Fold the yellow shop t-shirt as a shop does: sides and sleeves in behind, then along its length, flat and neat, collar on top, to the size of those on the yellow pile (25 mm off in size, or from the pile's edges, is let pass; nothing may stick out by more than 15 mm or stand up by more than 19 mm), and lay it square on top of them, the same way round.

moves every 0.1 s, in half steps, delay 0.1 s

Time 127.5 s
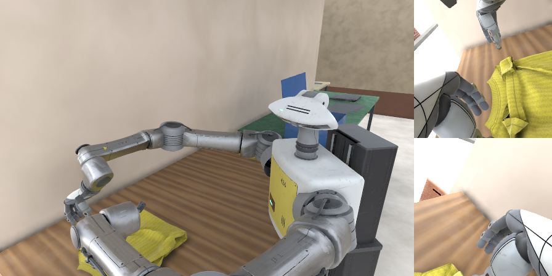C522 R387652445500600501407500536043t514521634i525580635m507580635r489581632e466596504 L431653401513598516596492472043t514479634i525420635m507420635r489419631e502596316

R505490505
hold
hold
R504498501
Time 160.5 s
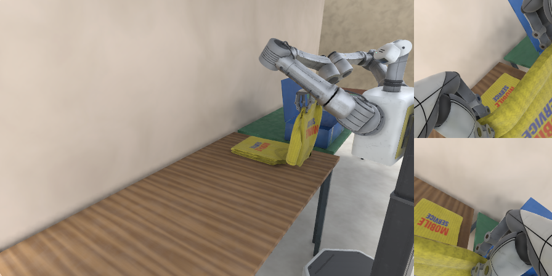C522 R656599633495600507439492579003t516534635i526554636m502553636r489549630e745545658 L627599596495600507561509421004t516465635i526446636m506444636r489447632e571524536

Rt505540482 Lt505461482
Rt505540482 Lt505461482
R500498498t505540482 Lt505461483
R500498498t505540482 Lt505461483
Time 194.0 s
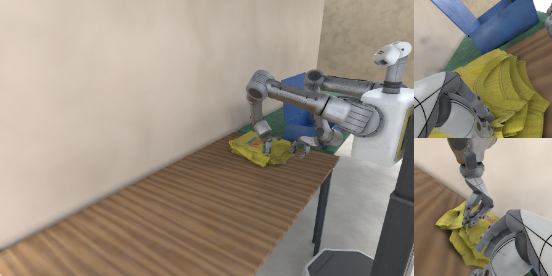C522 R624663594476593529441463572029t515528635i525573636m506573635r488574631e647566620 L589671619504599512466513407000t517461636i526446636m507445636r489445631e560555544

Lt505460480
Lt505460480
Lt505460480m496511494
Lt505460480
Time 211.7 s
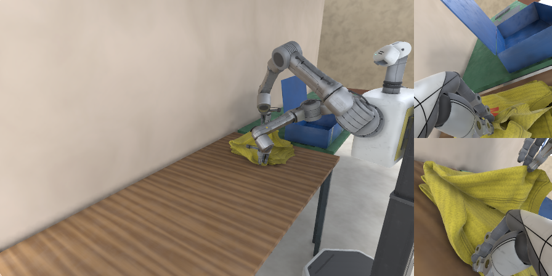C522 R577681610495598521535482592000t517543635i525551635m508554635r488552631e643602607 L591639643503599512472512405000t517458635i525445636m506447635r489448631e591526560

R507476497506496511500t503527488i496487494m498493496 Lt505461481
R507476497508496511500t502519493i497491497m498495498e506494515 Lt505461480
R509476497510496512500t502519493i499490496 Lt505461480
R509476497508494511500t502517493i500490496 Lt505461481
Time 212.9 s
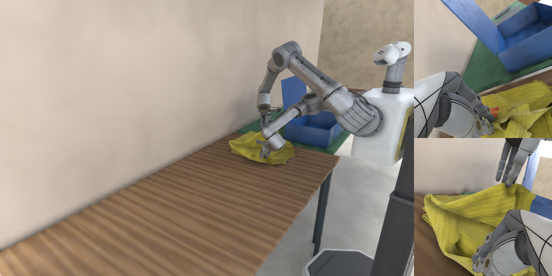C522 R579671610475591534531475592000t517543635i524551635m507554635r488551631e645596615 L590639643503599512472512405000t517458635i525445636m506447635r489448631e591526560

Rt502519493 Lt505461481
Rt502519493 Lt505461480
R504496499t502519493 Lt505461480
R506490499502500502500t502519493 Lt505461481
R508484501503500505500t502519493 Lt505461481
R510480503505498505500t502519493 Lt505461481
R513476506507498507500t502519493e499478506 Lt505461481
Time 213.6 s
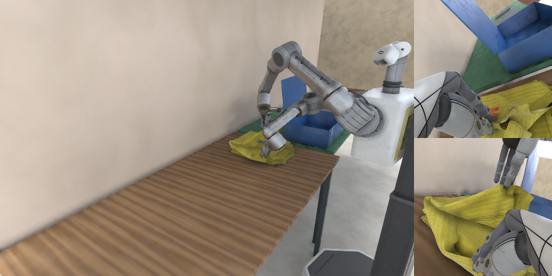C522 R579670610473590535532474591000t517543635i524551635m507554635r488551631e645595615 L590639643503599512472512405000t517458635i525445636m506447635r489448631e591526560

R515474506509500507500t502519493e499468506 Lt505461480
R519476507507500507500t502519493e501470508 Lt505461480
R521480509505500507500t502519493e504474513 Lt505461481
R522482513505500505500t502519493e503472509 Lt505461481
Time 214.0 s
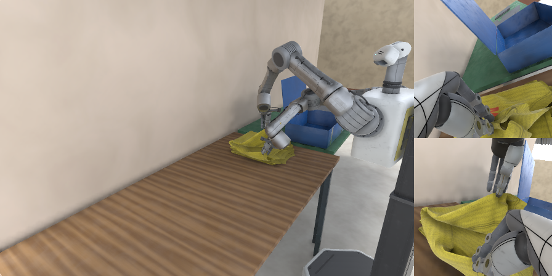C522 R582665611468586539532471590000t517543635i524551635m507554635r488551631e645589617 L590639643503599512472512405000t517458635i525445636m506447635r489448631e591526560

R524484516505500505500t502519493e503466509 Lt505461481
R526484518505500505500t502519493e503464509 Lt505461480
R528490518503500505500t502519493e503468509 Lt505461480
R527490520504502503500t502519493e508482513 Lt505461481
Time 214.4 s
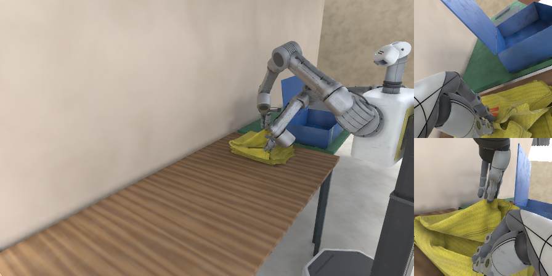C522 R586661615464583542533469589000t517543635i524551635m507554635r488551631e646581619 L591639643503599512472512405000t517458635i525445636m506447635r489448631e591526560

R528496518t502519493e509496518 Lt505461481
R525500520t502519493e511500520 Lt505461481
R525502520500500500500t502519493 Lt505461480
R525504520t502519493 Lt505461480
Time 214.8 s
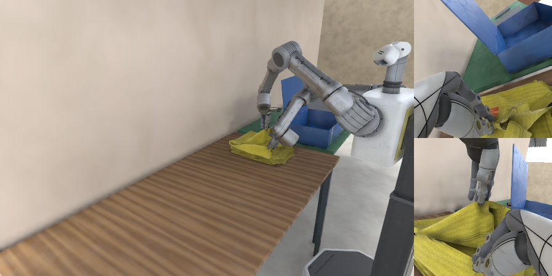C522 R592661619463582544534468588000t517543635i524551635m507554635r488551631e648578622 L591639643503599512472512405000t517458635i525445636m506447635r489448631e591526560

R523506520t502519493 Lt505461481
R522508515t502519493 Lt505461481
R516508513t502519493 Lt505461481
R511506508t502519493 Lt505461481
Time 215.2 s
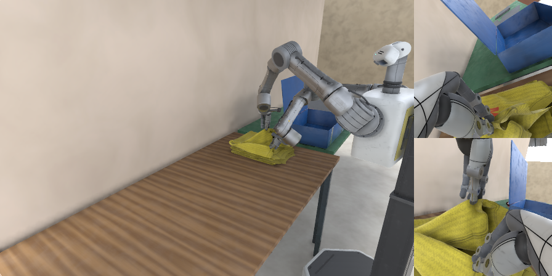C522 R596662623463582544534468589000t517543635i524551635m507554635r488551631e651578626 L591639643503599512472512405000t517458635i525445636m506447635r489448631e591526560

Rt502519493 Lt505461480
Rt502519493 Lt505461480
Rt502519493 Lt505461481
Rt502519493 Lt505461481
Rt502519493 Lt505461481
R504498501502502500500t502519493 Lt505461481
R506498501504504499500t502519493 Lt505461480
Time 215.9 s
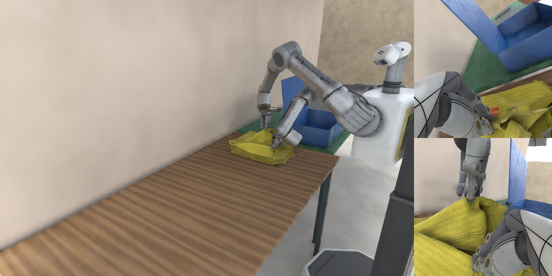C522 R597663624463582544534468589000t517543635i524551635m507554635r488551631e651578627 L591639643503599512472512405000t517458635i525445636m506447635r489448631e591526560

R506498503507506497500t502519493 Lt505461480
R508498503509510495500t502519493e485502480 Lt505461481
R507500505509512493500t502519493e478500474 Lt505461481
R508500503511514492500t502519493e478504470 Lt505461481
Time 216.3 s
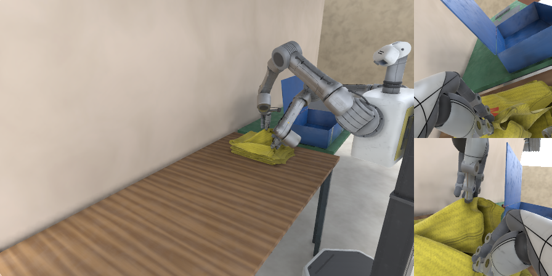C522 R598663625467581549537463585000t517543635i524551635m507554635r488551631e649579625 L591639643503599512472512405000t517458635i525445636m506447635r489448631e591526560

R509500505511514492500t502519493e480506473 Lt505461481
R508500503511512494500t502519493e482506471 Lt505461480
R509500505511512494500t502519493e487512478 Lt505461480
R509500505511514494500t502519493e489516480 Lt505461481
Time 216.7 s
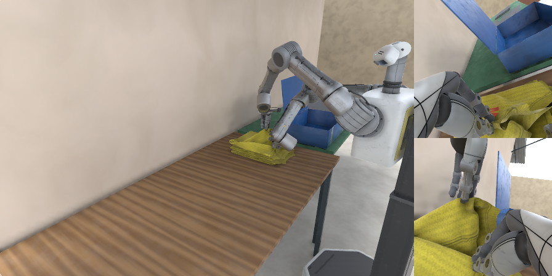C522 R600663627476579557542455579000t517543635i524551635m507554635r488551631e645579618 L590639643503599512472512405000t517458635i525445636m506447635r489448631e591526560

R509502505511514494500t502519493e489520478 Lt505461481
R508504503511512492500t502519493e491524480 Lt505461481
R509504505511512492500t502519493e491524480 Lt505461480
R509506505509512491500t502519493e489518476 Lt505461480
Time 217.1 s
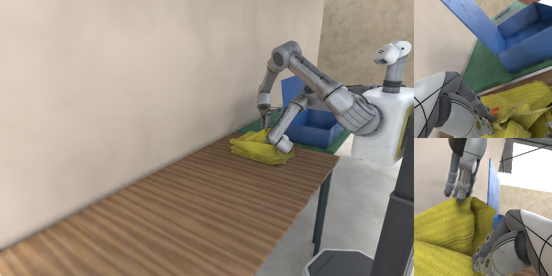C522 R602664628488574566547446570000t517543635i524551635m507554635r488551631e643583614 L591639643503599512472512405000t517458635i525445636m506447635r489448631e590526560

R508506503509512491500t502519493e488514470 Lt505461481
R508512501507510491500t502519493e488520470 Lt505461481
R504518499t502519493e493526481 Lt505461481
R503520496t502519493e496522487 Lt505461480
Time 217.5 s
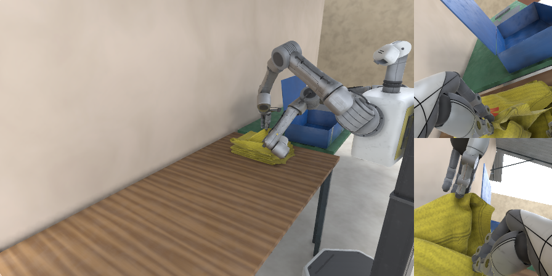C522 R604666629498570572549438561000t517543635i524551635m507554635r488551631e641587608 L591639643503599512472512405000t517458635i525445636m506447635r489448631e590526560

R502512498t502519493e499514494 Lt505461480
Rt502519493 Lt505461481
Rt502519493 Lt505461481
Rt502519493 Lt505461481
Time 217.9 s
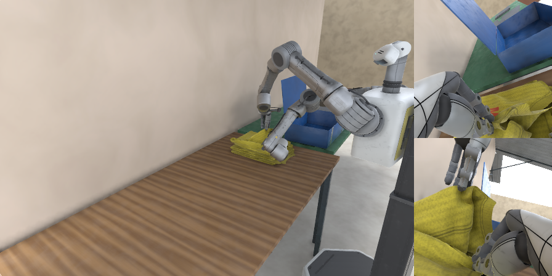C522 R604669629499570572549438561000t517543635i524551635m507554635r488551631e640589606 L591639643503599512472512405000t517458635i525445636m506447635r489448631e590526560

Rt502519493 Lt505461480
Rt502519493 Lt505461480
Rt502519493 Lt505461481
R504500499t502519493 L504498501t505461481
Rt502519493 L503496505500498500500t505461481
R506498499t502519493 L502494510502498498500t505461480
R508498499496498499500t502519493 L504490515504498499500t505461480
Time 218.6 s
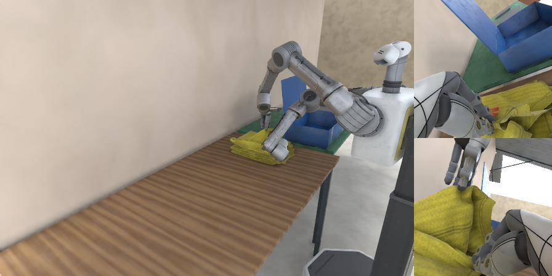C522 R604669629499570572549438561000t517543635i524551635m507554635r488551631e640589606 L591639643503599512473512405000t517458635i525445636m506447635r489448631e591526560

R509498497t502519493e508504517 L503490519504496499500t505461481
R509498497496498501500t502519493 L503490521504496501500t505461481
R510500498494496501500t502520492i498491496m499494497 L505492521504496501500t505461481
R509498497t502519493m499495498 L505490521504494499500t505461481
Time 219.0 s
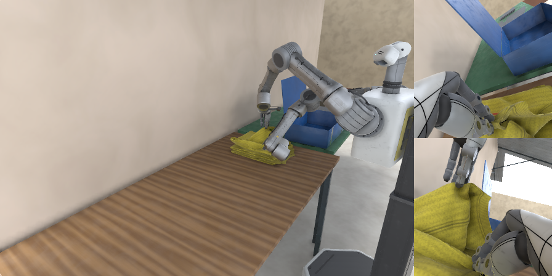C522 R605669628499571570548439563000t517543635i524551635m507554635r488551631e641589609 L591638647504599514475515404000t517458635i525445636m506447635r489448631e591527561

R509498497496498499500t502519493i498492497e508504515 L503494521504494499500t505461481
R509498497496498499500t502519493 L503496521506496499500t505461481
R509500497494496501500t502519493 L505496523506496499500t505461481
R507500497494496501500t502519493 L505494523506496499500t505461481
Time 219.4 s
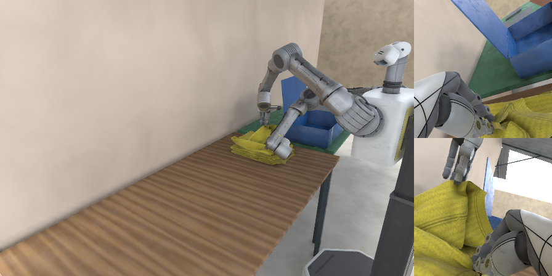C522 R606669628497574567546441566000t517543635i524551634m506554635r488551631e643588612 L591636652504598517478518404000t517458635i525445636m506447635r489448631e591529562

R509498497t502519493 L505496521506496501500t505461481
R509498497496498499500t502519493 L503496521506496501500t505461481
R506498499496498499500t502519493e500490500 L504498517506496499500t505461481
R506498499t502519493 L504498513t505461481
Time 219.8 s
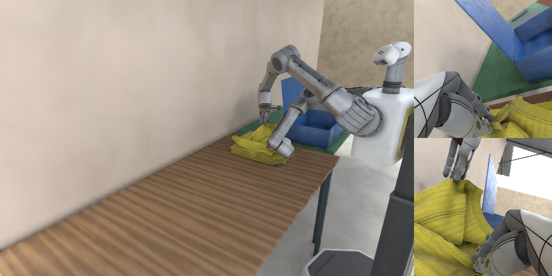C522 R607670627495576564545444570000t517543635i524551635m506554635r488551631e643587614 L591636658504597522481522404000t517458635i525445636m506447635r489448631e590531563

R504500499498500502500t502519493 L503498507t505461481
Rt502519493 Lt505461481
Rt502519493 Lt505461481
Rt502519493 Lt505461481
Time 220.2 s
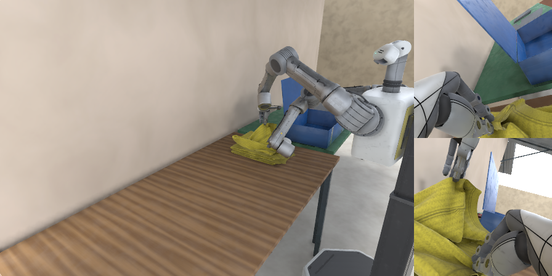C522 R607670627494577563545446571000t517543635i524551635m506554635r488551631e643585614 L591636660504597524482524404000t517458635i525445636m506447635r489448631e589532564

R502496498t502519493 Lt505461481
Rt502519493 Lt505461481
Rt502519493 Lt505461481
Rt502519493 Lt505461481
Rt502519493 Lt505461481
Rt502519493 Lt505461481
Rt502519493 Lt505461481
Rt502519493 Lt505461481
Rt502519493 Lt505461481
Rt502519493 Lt505461481
R502498498500498500500t502519493 Lt505461481
